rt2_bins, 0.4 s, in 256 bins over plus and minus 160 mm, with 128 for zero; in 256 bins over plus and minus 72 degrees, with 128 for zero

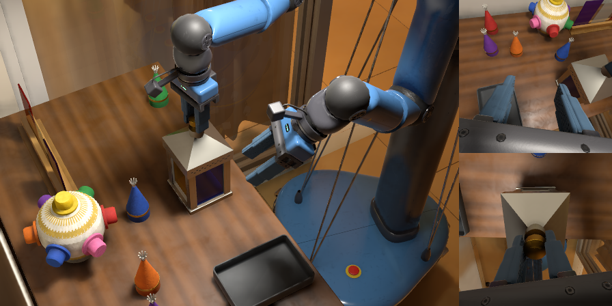R 550 145 226, 0 0 -100, 42 -91 0, 29. L 487 333 274, 69 -14 -71, -19 -98 0, 56. Base. Camera 760 1116 1233, -19 -64 -75, -96 28 0

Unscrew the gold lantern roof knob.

0 128 128 128 128 128 128 137 128 128 128 128 128 128 103 128 128 128
